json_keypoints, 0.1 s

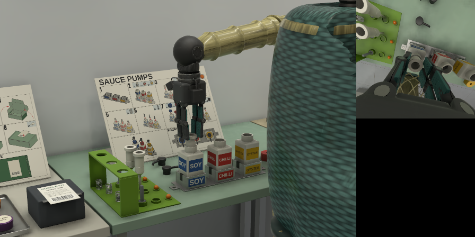R 539 97 165, -2 -1 -100, 0 -100 1, 32. Camera -858 918 660, 84 -47 -27, -49 -87 -1
{"arm": {"points": [541.2, 97.4, 284.7, 538.7, 122.8, 164.6, 538.9, 70.7, 164.9]}}

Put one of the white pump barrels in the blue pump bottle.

{"arm": {"points": [535.2, 97.6, 270.6, 537.0, 121.5, 150.5, 537.1, 72.6, 150.7]}}
